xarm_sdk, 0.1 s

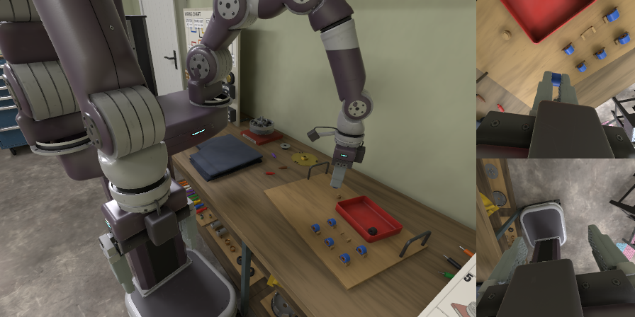R 376 -171 236, 0 0 -100, 0 -100 0, 94. L 430 337 152, 0 0 -100, 34 -94 0, 14. Base. Camera 627 -252 555, -61 60 -51, 70 72 1
right.set_servo_cartesian([376.4, -170.6, 235.6, 180.0, 0.2, 0.0])
right.set_gripper_position(850)
left.set_servo_cartesian([429.5, 336.7, 152.3, 179.8, 0.0, 19.8])
left.set_gripper_position(124)
base.move(0.0, 0.0, 0.0)

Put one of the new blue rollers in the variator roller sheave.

right.set_servo_cartesian([376.7, -170.7, 235.5, 180.0, 0.1, 0.0])
left.set_servo_cartesian([389.3, 358.0, 152.3, 180.1, 0.5, 29.8])
left.set_gripper_position(0)
base.move(0.0, 0.1, 0.0)
